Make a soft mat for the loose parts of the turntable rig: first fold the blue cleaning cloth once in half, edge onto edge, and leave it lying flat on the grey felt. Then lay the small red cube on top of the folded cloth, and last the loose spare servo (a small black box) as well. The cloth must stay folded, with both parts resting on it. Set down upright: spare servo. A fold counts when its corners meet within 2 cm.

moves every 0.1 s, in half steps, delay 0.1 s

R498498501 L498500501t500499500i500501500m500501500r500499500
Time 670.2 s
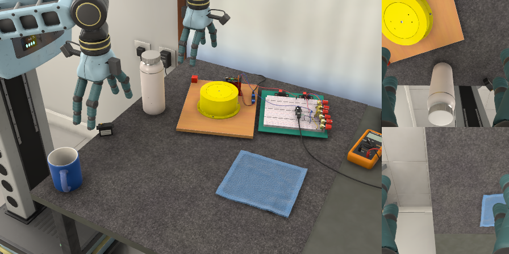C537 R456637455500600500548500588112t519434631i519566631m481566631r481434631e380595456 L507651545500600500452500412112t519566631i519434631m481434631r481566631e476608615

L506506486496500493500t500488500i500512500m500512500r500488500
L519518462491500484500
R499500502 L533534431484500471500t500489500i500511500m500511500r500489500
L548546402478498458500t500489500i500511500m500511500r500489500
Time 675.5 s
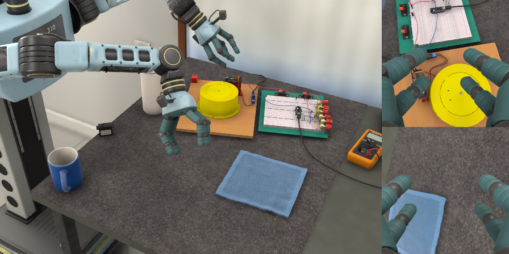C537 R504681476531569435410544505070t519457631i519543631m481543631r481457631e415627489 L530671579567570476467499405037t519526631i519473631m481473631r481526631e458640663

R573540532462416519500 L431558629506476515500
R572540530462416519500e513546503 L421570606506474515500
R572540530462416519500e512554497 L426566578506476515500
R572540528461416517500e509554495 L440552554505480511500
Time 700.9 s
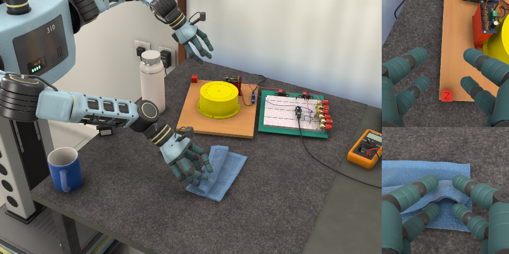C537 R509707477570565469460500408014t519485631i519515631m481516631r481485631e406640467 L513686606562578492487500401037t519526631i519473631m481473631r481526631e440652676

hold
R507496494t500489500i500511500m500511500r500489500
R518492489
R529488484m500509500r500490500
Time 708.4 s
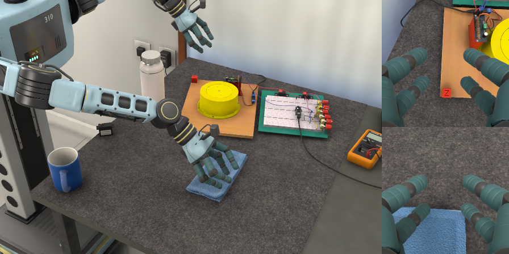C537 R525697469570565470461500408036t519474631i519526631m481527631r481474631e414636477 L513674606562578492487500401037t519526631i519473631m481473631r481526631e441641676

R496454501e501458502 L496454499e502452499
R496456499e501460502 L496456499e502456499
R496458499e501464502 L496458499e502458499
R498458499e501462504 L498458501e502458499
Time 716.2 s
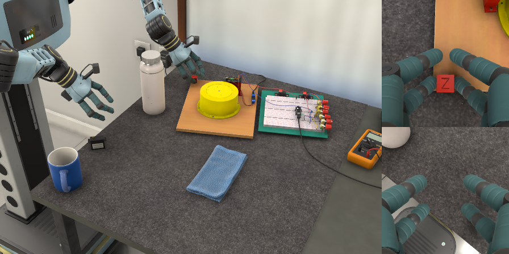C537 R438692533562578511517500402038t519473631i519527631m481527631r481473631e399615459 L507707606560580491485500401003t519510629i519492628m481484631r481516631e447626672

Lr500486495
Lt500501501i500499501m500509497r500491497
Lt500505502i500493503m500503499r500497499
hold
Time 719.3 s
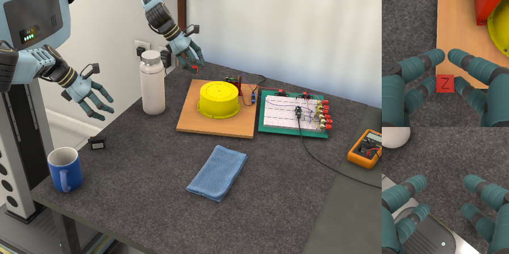C537 R438692533562578511517500402038t519473631i519527631m481527631r481473631e399615459 L507697606560580491485500401000t519508628i519494627m481484631r481516630e443626675

R505500482 L500466494t500501501i500499501m500510497r500491497
R510500462 L504436484500502500500t500505502i500493503m500503499r500497499
R514500446 L513412455500508500500
R517500439e441494458 L522402421500514500500t500501500i500499500m500509497r500491497
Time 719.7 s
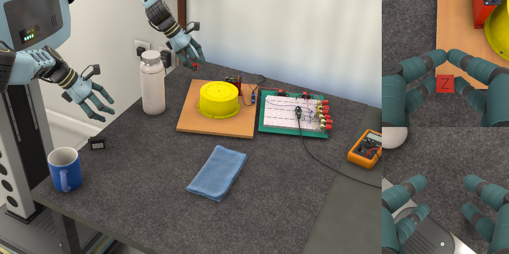C537 R439692530562578511518500402038t519473631i519527631m481527631r481473631e394614456 L508691604559580490484500401003t519511629i519492629m481484631r481516631e442626675

R517502441e439506459 L529404393500518500500t500495498i500507497m500514495r500486495
R515502450e442518462 L534414375501522502500i500508496m500514494
R508502467e460516476 L533430362500524500500
L531448355500526500500i500503499
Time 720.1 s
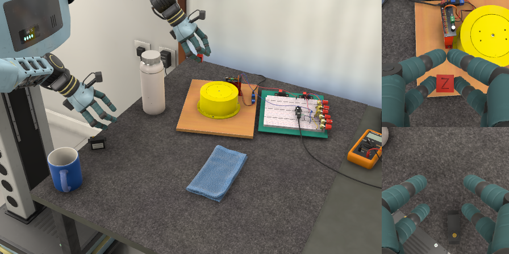C537 R442693520562578511518500402038t519473631i519527631m481527631r481473631e385616450 L513675586557580485474500404000t519508628i519494627m481484631r481516630e457621664

R499498496 L527470350500526500500t500504502i500494503m500504499r500496499
L528488345500526500500t500505502i500493503m500503499r500497499
L526506344500526500500t500503501i500496501m500506498r500494498
L523518342498524501500t500497499i500504498m500512496r500488496
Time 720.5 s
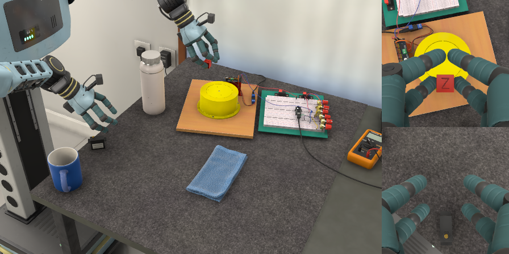C537 R443693519562578511517500402038t519473631i519527631m481527631r481473631e384616449 L518671561554581477460501408006t519512630i519490629m481484631r481516631e472616644

L520528345498524501500t500494497i500508496m500514494r500486494
L520534345498524499500t500495498i500507497e536512364
L519542350498524499500t500498499m500514495e523518365
L520550352498524499500t500501501i500499501m500510497r500491497e512528362
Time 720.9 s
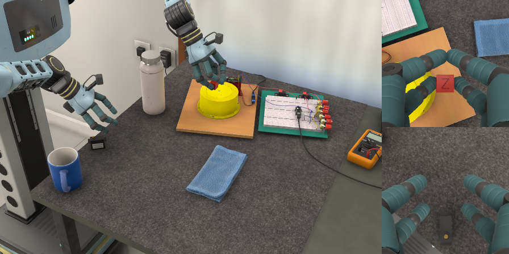C537 R443693519562578511517500402038t519473631i519527631m481527631r481473631e384616449 L522675534549582470447500415000t519508628i519495627m481484630r481515630e479617621

L519562356499524498500t500505502i500493503m500503499r500497499e500540361
L518570360499522498500
L517578373498520499500t500501500i500499500m500509497r500491497
L515582388498518499500t500495498i500507497m500514495r500486495
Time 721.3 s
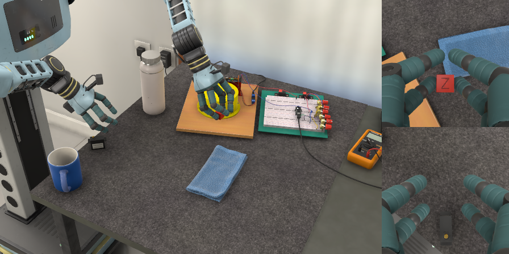C537 R443693519562578511517500402038t519473631i519527631m481527631r481473631e384616449 L525685509544582464437500423007t519512630i519489629m481484631r481516631e477625597

L510586423498514499500
L506584455
L504576484
L502564499t500504501i500494502m500505498r500496498
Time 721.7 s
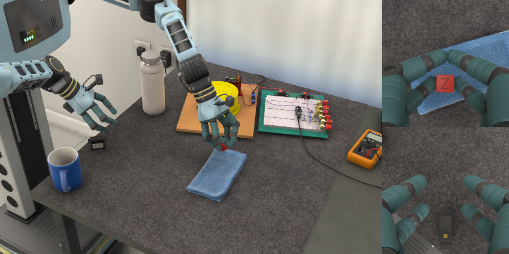C537 R442693519562578511517500402038t519473631i519527631m481527631r481473631e384616449 L527699495541582460431499428000t519508628i519495627m481484631r481515631e471634583

L502550506t500505502i500493503m500504499r500497499
L499536504
L499522504t500499500i500501500m500509497r500491497
Lt500494497i500508496m500514494r500486494
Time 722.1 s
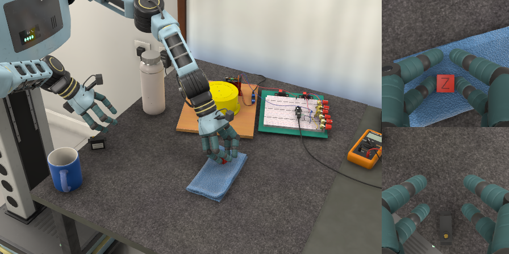C537 R442693519562578511517500402038t519473631i519527631m481527631r481473631e384616449 L527708495542582460431500428008t519513630i519489630m481484631r481517631e469639581

hold
Lt500496499i500506497r500486495
Lt500499500m500513495
Lt500505502i500494503m500504499r500496499
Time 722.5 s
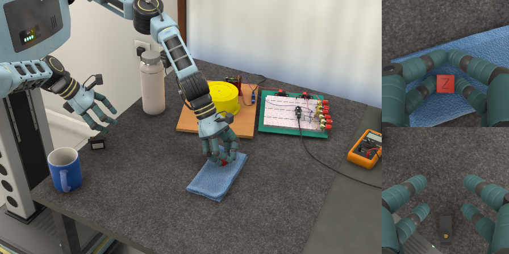C537 R442693519562577511517500402038t519473631i519527631m481527631r481473631e384616449 L527708495542581460431500428000t519508628i519494627m481485630r481516630e468639581

Li500493503m500503499
Lt500503501i500496502m500505498r500494498
R501500502 L497498505t500497499i500504498m500512496r500488496
Lt500495498i500508496m500514494r500486494
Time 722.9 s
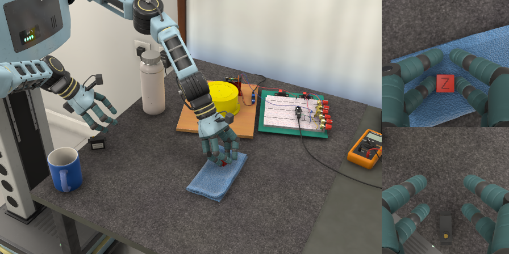C537 R442693519562577511517500402038t519473631i519527631m481527631r481473631e384616449 L527708495542582460431500428007t519512629i519490629m481484631r481516631e469639581

Lr500486495
L499498504i500504498
R499500502 Lm500513495
Lt500504502i500494503m500504499r500495499
